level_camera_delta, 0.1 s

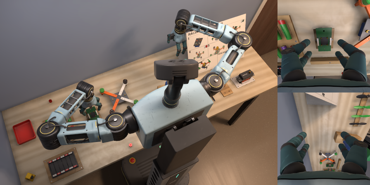R 246 1207 957, 0 100 0, 44 0 -90, 85, tips 19 -51 131, 19 50 131, -19 51 131, -19 -50 131. L -229 1389 650, 0 100 -1, 92 0 39, 68, tips 19 42 131, 19 -42 131, -19 -42 131, -19 41 131. Base. Camera 1477, 3 88 48, 100 -3 0

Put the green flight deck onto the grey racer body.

R500500500500500500499t500500500i500501500m500500500r500500500 L499521497501494501500t500500500i500500500m500500500r500500500 B500500500
